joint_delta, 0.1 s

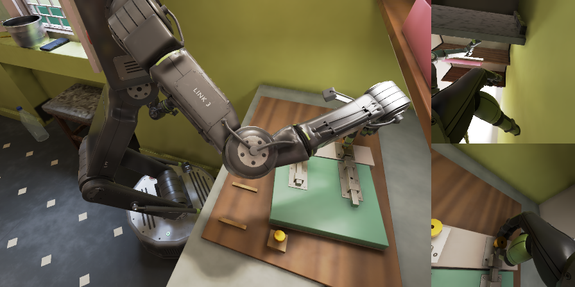R joints 29 54 -15 79 76 -71 -36, 514 -422 873, -2 -1 -100, 83 56 -2, 20, tips 15 29 124, 24 63 125, 6 65 125, -10 40 62, -21 39 56. L joints -5 34 -79 71 -133 -101 24, 228 188 798, 62 28 73, -45 89 3, 96, tips 15 12 123, 21 -106 124, 4 -106 125, -13 -107 122, -28 -104 102. Torso joints 431. Base. Camera -2 -711 1344, 24 65 -72, 92 -38 -3

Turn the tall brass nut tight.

R420462577616284513822484t502516495i498493498m499492497r500500497l500500499 L500498500497500499502500 T501 B500500500
